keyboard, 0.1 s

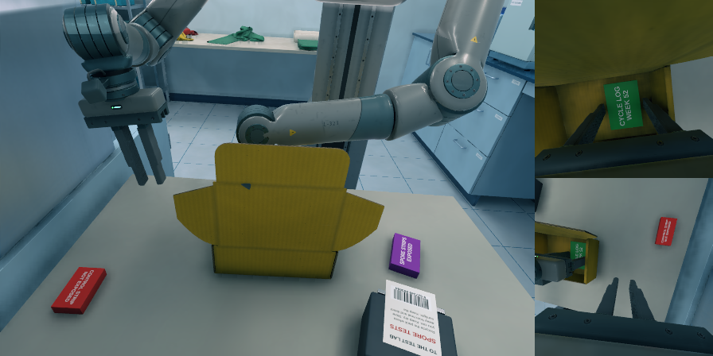R -215 327 489, 14 99 0, -99 14 4, 26. L -8 470 458, 0 99 -10, -100 0 2, 87. Base. Camera 488, 2 55 84, 100 -4 0

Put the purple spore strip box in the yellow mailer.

L> r10
